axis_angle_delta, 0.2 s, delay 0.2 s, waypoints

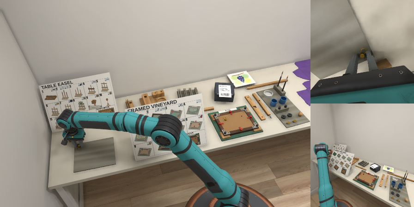R 513 784 804, 0 0 -100, 25 97 0, 26. Base. Camera -475 451 2008, 70 -10 -70, -20 -98 -6

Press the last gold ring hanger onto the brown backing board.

position: 0.0 0.0 0.6; rotation: 0.30 -0.47 -0.83 0.5; gripper: 0.0
base: 0.0 0.0 0.0
